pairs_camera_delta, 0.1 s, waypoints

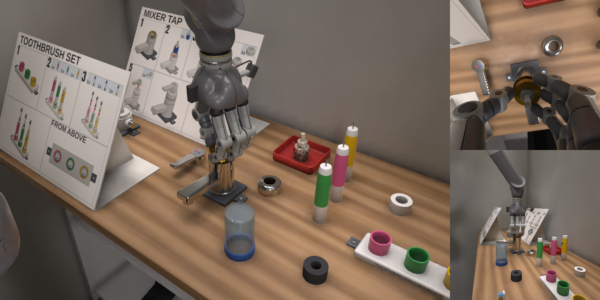R -12 -12 898, 3 83 56, 61 43 -66, 43, tips 0 -30 176, 30 21 176, 0 36 179, -30 22 176. Base. Camera 616, -2 -83 -56

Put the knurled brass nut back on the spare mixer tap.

position x=+1 y=+0 z=+2 rotation rx=+0.4 ry=+16.2 rz=+11.0 grip=-14 thumb thumb_x=+0 thumb_y=+11 thumb_z=-3 index index_x=+0 index_y=+0 index_z=+0 middle middle_x=+0 middle_y=-19 middle_z=-5 ring ring_x=+0 ring_y=+0 ring_z=+0 | base forward=+0 left=+0 turn_left=+0.0
